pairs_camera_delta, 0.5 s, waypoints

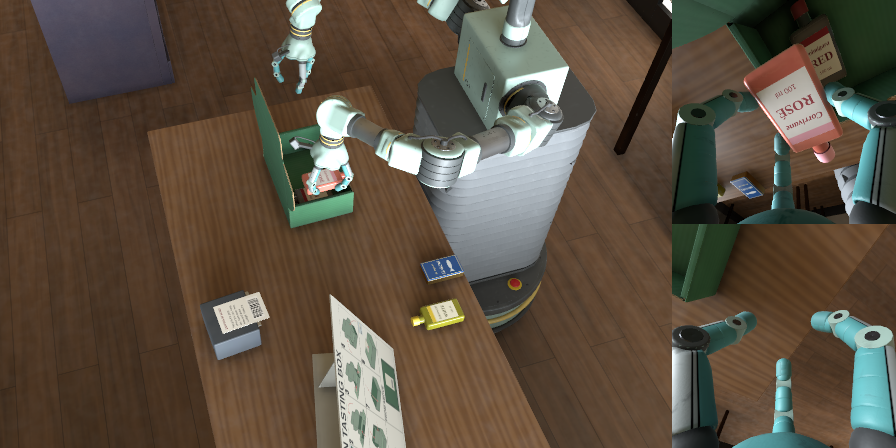R -118 -409 2118, -14 70 70, -33 -70 63, 61, tips 0 -38 147, 33 19 147, -33 19 147. L -27 -106 1903, -11 63 77, -31 -75 58, 62, tips 0 50 147, 29 -18 146, -27 -18 145. Base. Camera 1586, 1 -61 -80

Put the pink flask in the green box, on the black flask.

R: position x=+0 y=+0 z=+0 grip=-1 thumb thumb_x=+0 thumb_y=+0 thumb_z=+0 index index_x=+0 index_y=+0 index_z=-1 middle middle_x=+0 middle_y=+0 middle_z=+0 | L: position x=-24 y=-38 z=+28 rotation rx=-0.1 ry=-0.3 rz=-0.1 grip=-15 thumb thumb_x=+0 thumb_y=-22 thumb_z=-4 index index_x=-2 index_y=+14 index_z=-2 middle middle_x=+2 middle_y=+15 middle_z=-3 | base forward=-1 left=+0 turn_left=+0.1
